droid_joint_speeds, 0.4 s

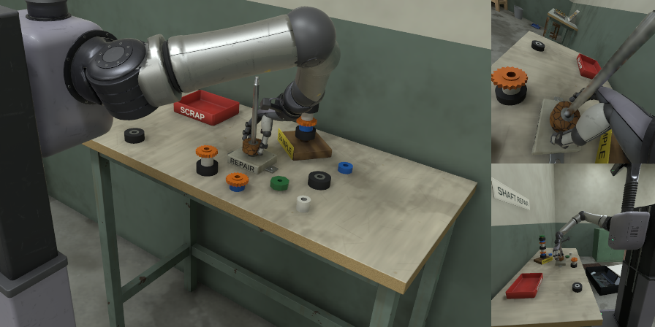R joints 117 48 31 96 -16 -39 -62, 457 -131 850, -30 17 -94, 49 87 0, 62, tips 13 1 104, 20 77 106, 5 76 105, -8 34 55. Torso joints 742. Base. Camera -429 -761 1396, 70 52 -48, 61 -79 4

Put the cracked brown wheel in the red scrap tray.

[0.00, 0.00, 0.00, 0.00, 0.00, 0.00, 0.00, 0.44, 0.000, 0.027, 0.000, -0.002, -0.024, 0.000, 0.000, -0.026, 0.000, 0.000, 0.000, 0.000, 0.000, 0.000, 0.000, 0.000]
